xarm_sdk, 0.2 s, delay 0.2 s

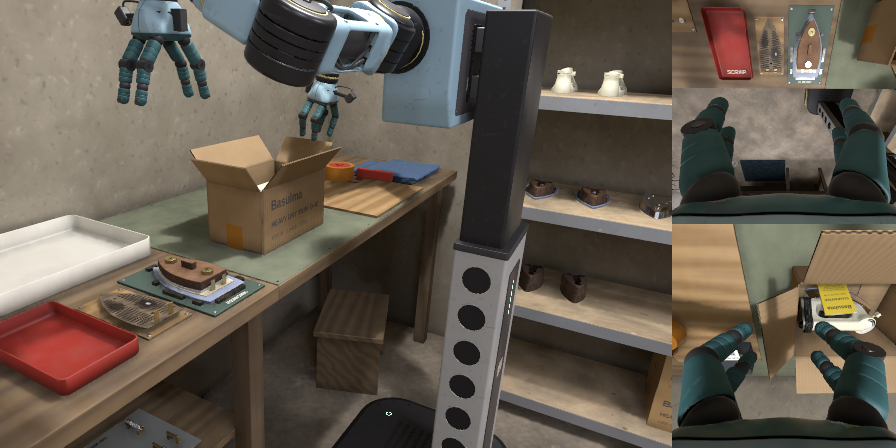R 407 -124 247, 19 1 -98, -1 100 1, 64, tips 18 -40 131, 19 40 131, -19 40 131, -19 -40 131. L 332 462 389, 0 0 -100, 0 -100 0, 112, tips 19 66 131, 19 -66 131, -19 -66 131, -19 66 131. Base. Camera -309 1059 472, 45 -83 -33, -87 -49 3
right.set_servo_cartesian([407.2, -123.6, 247.0, 179.6, 10.7, -179.6])
right.set_gripper_position(485)
right.move_thumb(18.5, -40.1, 130.8)
right.move_index(18.6, 39.8, 131.1)
right.move_middle(-18.6, 39.5, 130.5)
right.move_ring(-18.6, -40.1, 130.9)
left.set_servo_cartesian([331.5, 461.6, 389.3, 179.8, 0.1, 0.0])
left.set_gripper_position(850)
left.move_thumb(18.6, 66.1, 131.1)
left.move_index(18.6, -66.1, 131.0)
left.move_middle(-18.6, -66.1, 131.0)
left.move_ring(-18.6, 66.1, 131.0)
base.move(0.0, 0.0, 0.0)

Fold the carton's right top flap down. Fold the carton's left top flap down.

right.set_servo_cartesian([401.5, -137.3, 246.6, 179.8, 11.5, -179.6])
right.set_gripper_position(487)
right.move_thumb(18.5, -40.3, 130.8)
right.move_index(18.6, 40.2, 131.1)
right.move_middle(-18.6, 39.4, 130.5)
right.move_ring(-18.6, -39.7, 130.9)
left.set_servo_cartesian([332.0, 462.3, 388.9, 179.9, 0.1, 0.0])
base.move(0.0, -0.1, 0.0)
